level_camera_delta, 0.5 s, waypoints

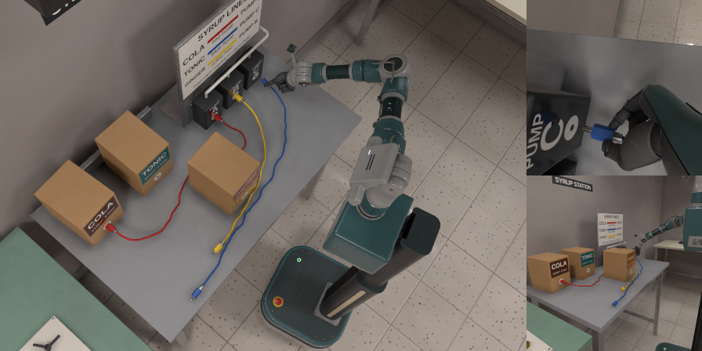R 167 1609 1100, -80 61 -1, 48 65 59, 5, tips 14 33 124, 16 61 124, 6 45 62, -10 43 55, -22 42 50. Base. Camera 1665, 8 91 40, 100 -9 0

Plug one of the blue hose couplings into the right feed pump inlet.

R489499503494498493495t502514496i502488496m500500500r499500500l501499501 B500500500
